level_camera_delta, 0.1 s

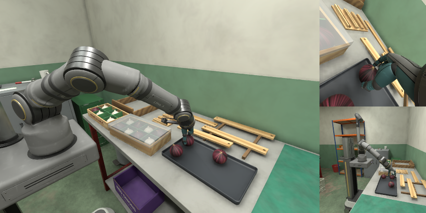R 111 405 578, 0 100 0, 51 0 86, 33, tips 13 9 105, 13 72 106, 5 37 61. Base. Camera 1204, -2 38 92, 100 4 0

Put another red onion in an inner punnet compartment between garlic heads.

R500500500500500500484t501513499i501487499m500500497
